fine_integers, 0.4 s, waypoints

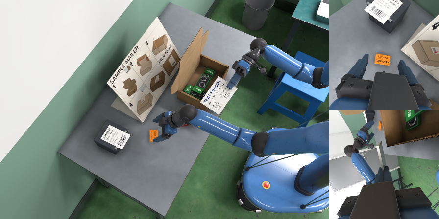R 498 26 954, 15 92 -37, -6 -37 -93, 4. L 703 352 875, 53 32 -79, 52 -86 1, 86. Base. Camera 375 766 2180, 24 -36 -90, -87 -50 -3
49796,2564,95403,-19491,1600,-1046,414,70318,35169,87506,-27139,-7556,-9439,8642,0,0,0

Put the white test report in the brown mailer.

55670,-5946,98500,-20532,487,-268,48,70322,35126,87513,-27128,-7567,-9422,8642,-3,-7,0
